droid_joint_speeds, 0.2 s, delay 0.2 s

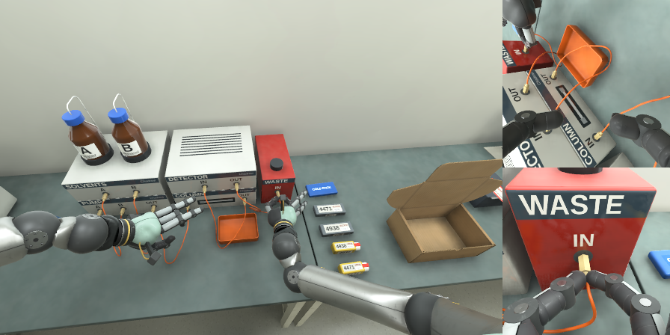R joints 17 25 -70 85 55 -35 118, 605 -154 78, 92 -11 -37, -7 -99 11, 0, tips 0 -9 144, 23 94 137, 0 7 146, -23 93 137. L joints 65 71 -98 122 -24 -8 64, 458 164 183, 33 -59 -73, -37 63 -68, 40, tips 0 30 129, 23 -102 129, 0 -28 130, -23 -98 133. Torso joints 854. Base. Camera 130 -6 799, 66 -6 -75, -10 -100 0

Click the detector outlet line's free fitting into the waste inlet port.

[0.03, -0.01, 0.04, -0.05, -0.08, 0.00, 0.04, 1.00, 0.000, 0.006, -0.006, 0.000, -0.010, 0.007, 0.000, -0.008, -0.006, 0.000, -0.025, 0.016, 0.00, -0.01, 0.00, -0.02, -0.01, 0.01, 0.01, 0.68, 0.000, 0.000, 0.000, 0.000, 0.000, 0.000, 0.000, 0.000, 0.000, 0.000, 0.000, 0.000, 0.000, -0.002, 0.000, 0.00]
